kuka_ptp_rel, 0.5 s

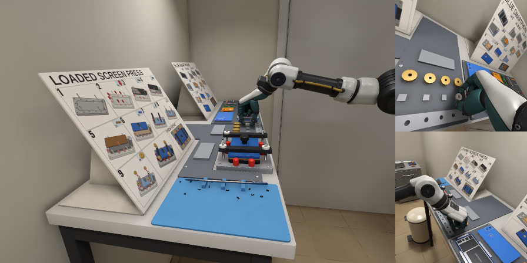R joints 42 40 63 18 -69 22, 564 -614 16, 1 -1 -100, 78 -62 1, 8, tips 15 31 124, 15 65 126, 6 44 74, -10 40 66, -22 39 59. Torso joints 273. Base. Camera 719 171 240, 5 -95 -31, -100 -4 -6

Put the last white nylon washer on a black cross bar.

PTP_REL {A1 0.09, A2 -0.14, A3 -0.20, A4 -0.12, A5 0.14, A6 -0.03}
GRIP(0.0)
SET_thumb({thumb_x 0.8, thumb_y 6.5, thumb_z -2.6})
SET_index({index_x 1.4, index_y -7.4, index_z -2.1})
SET_middle({middle_x 0.1, middle_y -0.1, middle_z -2.5})
SET_ring({ring_x 0.0, ring_y 0.4, ring_z -2.1})
SET_little({little_x 0.4, little_y 0.4, little_z -2.1})
